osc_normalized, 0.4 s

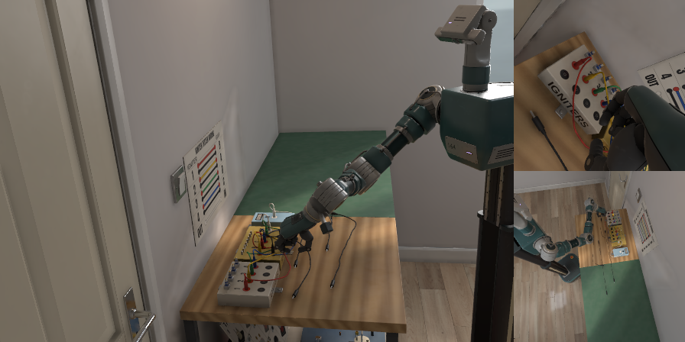R 649 -15 116, -10 -26 -96, 92 -38 1, 10, tips 18 29 107, 18 65 108, 6 43 74, -10 40 66, -22 39 59. Base. Camera 1130 1194 851, -29 -89 -34, -94 33 -8

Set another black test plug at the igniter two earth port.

[-0.022, 0.061, -0.098, 0.345, -0.174, -0.260, 0.80, 0.000, 0.000, 0.000, 0.000, 0.000, 0.000, 0.000, 0.000, 0.000, 0.000, 0.000, 0.000, 0.000, 0.000, 0.000, 0.000, 0.000, 0.000]
